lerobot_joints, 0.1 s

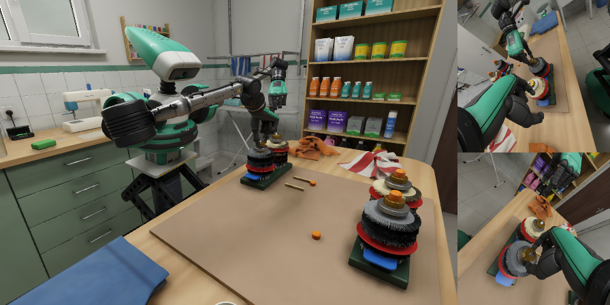R joints 110 39 -85 102 110 -64 -17, 467 0 172, 2 -1 -100, 17 98 -1, 19, tips 13 23 124, 15 70 125, 7 45 63, -9 42 56, -22 41 51. L joints 127 72 -94 108 128 -79 -35, 432 220 229, 0 0 -100, -26 96 0, 28, tips 15 -17 124, 15 -76 125, 6 -44 74, -10 -41 66, -22 -39 60. Torso joints 219. Base. Camera 734 -709 413, -46 82 -35, 88 48 -3
{"right_j1.pos": 110.1, "right_j2.pos": 38.9, "right_j3.pos": -84.9, "right_j4.pos": 102.0, "right_j5.pos": 110.5, "right_j6.pos": -64.5, "right_j7.pos": -17.3, "right_grip.pos": 20, "right_thumb_x.pos": 13.0, "right_thumb_y.pos": 23.1, "right_thumb_z.pos": 123.6, "right_index_x.pos": 14.6, "right_index_y.pos": 70.3, "right_index_z.pos": 125.1, "right_middle_x.pos": 6.7, "right_middle_y.pos": 44.6, "right_middle_z.pos": 63.1, "right_ring_x.pos": -9.3, "right_ring_y.pos": 42.0, "right_ring_z.pos": 55.9, "right_little_x.pos": -22.2, "right_little_y.pos": 41.2, "right_little_z.pos": 51.0, "left_j1.pos": 127.3, "left_j2.pos": 72.3, "left_j3.pos": -94.2, "left_j4.pos": 107.6, "left_j5.pos": 127.5, "left_j6.pos": -78.9, "left_j7.pos": -35.4, "left_grip.pos": 29, "left_thumb_x.pos": 15.3, "left_thumb_y.pos": -17.1, "left_thumb_z.pos": 124.4, "left_index_x.pos": 15.0, "left_index_y.pos": -76.3, "left_index_z.pos": 125.5, "left_middle_x.pos": 6.1, "left_middle_y.pos": -43.8, "left_middle_z.pos": 73.7, "left_ring_x.pos": -9.9, "left_ring_y.pos": -40.5, "left_ring_z.pos": 65.9, "left_little_x.pos": -21.5, "left_little_y.pos": -39.3, "left_little_z.pos": 59.7, "t1.pos": 219.2, "forward.pos": 0.0, "left.pos": 0.0, "turn_left.pos": 0.0}

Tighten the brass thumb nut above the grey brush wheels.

{"right_j1.pos": 104.3, "right_j2.pos": 30.8, "right_j3.pos": -78.8, "right_j4.pos": 87.8, "right_j5.pos": 121.8, "right_j6.pos": -80.0, "right_j7.pos": -49.7, "right_grip.pos": 20, "right_thumb_x.pos": 12.4, "right_thumb_y.pos": 23.5, "right_thumb_z.pos": 123.7, "right_index_x.pos": 15.1, "right_index_y.pos": 68.9, "right_index_z.pos": 124.9, "right_middle_x.pos": 6.7, "right_middle_y.pos": 44.6, "right_middle_z.pos": 63.0, "right_ring_x.pos": -10.2, "right_ring_y.pos": 41.8, "right_ring_z.pos": 55.7, "right_little_x.pos": -21.4, "right_little_y.pos": 41.3, "right_little_z.pos": 50.7, "left_j1.pos": 127.3, "left_j2.pos": 72.3, "left_j3.pos": -94.2, "left_j4.pos": 107.6, "left_j5.pos": 127.5, "left_j6.pos": -78.9, "left_j7.pos": -35.5, "left_grip.pos": 29, "left_thumb_x.pos": 15.1, "left_thumb_y.pos": -16.9, "left_thumb_z.pos": 124.4, "left_index_x.pos": 15.3, "left_index_y.pos": -76.2, "left_index_z.pos": 125.5, "left_middle_x.pos": 5.8, "left_middle_y.pos": -44.0, "left_middle_z.pos": 73.5, "left_ring_x.pos": -10.0, "left_ring_y.pos": -40.6, "left_ring_z.pos": 66.1, "left_little_x.pos": -21.3, "left_little_y.pos": -39.4, "left_little_z.pos": 59.6, "t1.pos": 219.0, "forward.pos": -0.2, "left.pos": 0.0, "turn_left.pos": 0.0}
